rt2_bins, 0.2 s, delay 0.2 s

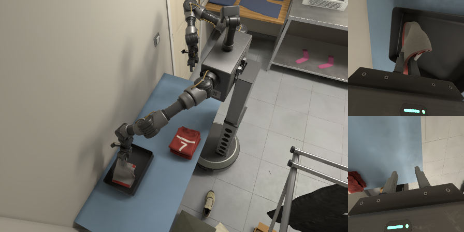R 328 -108 295, 0 0 -100, 14 -99 0, 46. L 398 778 167, -4 54 -84, 7 -84 -54, 12. Base. Camera -219 981 1573, 30 -42 -85, -87 -50 -6

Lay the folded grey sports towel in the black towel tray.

0 128 128 128 128 128 128 148 129 119 116 124 128 128 238 128 128 128
